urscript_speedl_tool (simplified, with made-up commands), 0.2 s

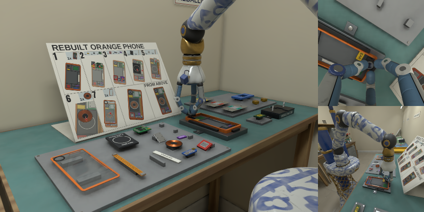R 105 223 786, 1 100 0, -63 0 77, 15, tips 0 -14 145, 14 7 146, -14 7 146. Camera 265, 0 26 97, 100 0 0

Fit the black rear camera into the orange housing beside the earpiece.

speedl(in_tool([-0.003, -0.020, 0.016, 0.00, 0.00, 0.00]), a=5)
rq_move(255)
set_thumb([0.000, 0.000, 0.000])
set_index([0.000, 0.000, 0.000])
set_middle([0.000, 0.000, 0.000])
